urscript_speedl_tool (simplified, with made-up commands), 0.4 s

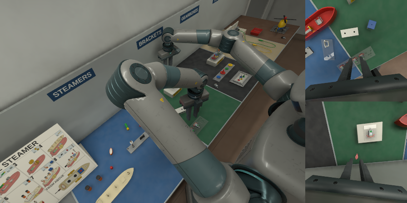R 36 687 877, -3 100 6, -85 0 -52, 26. L 137 686 462, 1 100 -3, 93 0 37, 30. Base. Camera 786, -8 76 65, 99 11 0

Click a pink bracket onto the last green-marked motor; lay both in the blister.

right: speedl(in_tool([0.001, -0.001, 0.062, 0.00, 0.00, 0.00]), a=5)
right: rq_move(204)
left: speedl(in_tool([0.168, -0.243, -0.002, 0.22, 0.06, 1.56]), a=5)
left: rq_move(196)
set_base([0.000, 0.000, 0.000])
